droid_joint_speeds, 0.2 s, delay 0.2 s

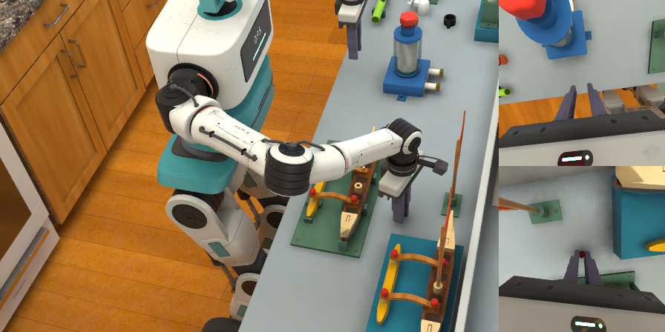R joints 94 31 -113 88 -85 70 -107, 501 -161 17, 0 0 -100, -31 -95 0, 13. L joints 92 80 -90 138 -88 91 -124, 300 300 118, 0 0 -100, -3 -100 0, 28. Torso joints 362. Base. Camera 661 -1246 1368, -30 62 -72, 95 30 -14

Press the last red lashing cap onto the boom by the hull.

[0.14, -0.01, 0.04, 0.31, 0.01, 0.09, 0.46, 1.00, 0.00, 0.00, 0.00, 0.00, 0.00, 0.00, 0.00, 0.78, 0.000, 0.000, 0.000, 0.00]
